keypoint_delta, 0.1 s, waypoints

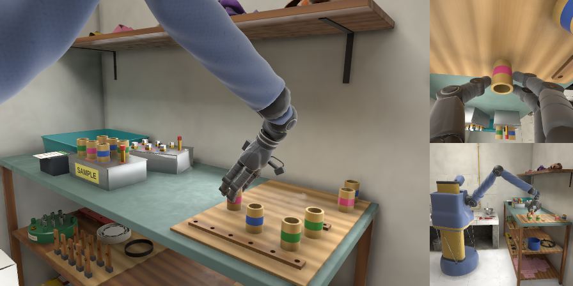R 68 309 859, -40 87 31, -60 1 -80, 40, tips 0 -32 176, 15 31 178, -15 31 178. Base. Camera 372, 0 19 98, 100 -2 0

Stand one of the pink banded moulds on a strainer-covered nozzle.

R500500500490501486510501514t500504500i500497500m500497500 B500500500
